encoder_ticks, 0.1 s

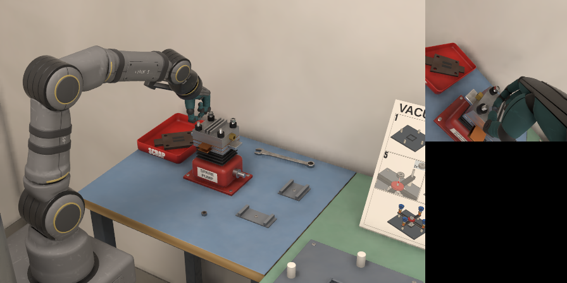R joints 9 4 1 107 10 33 -16, 514 -35 1001, -1 0 -100, 100 2 -1, 4, tips 14 27 90, 15 49 92, 5 38 54. Torso joints 489. Camera -676 -940 1847, 69 50 -52, 57 -82 -4
2150,2091,2058,3268,2163,2425,1865,4,14,27,90,15,49,92,5,38,54,489

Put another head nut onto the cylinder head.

2141,2113,2062,3263,2148,2402,1894,0,15,30,89,15,46,90,5,38,54,489
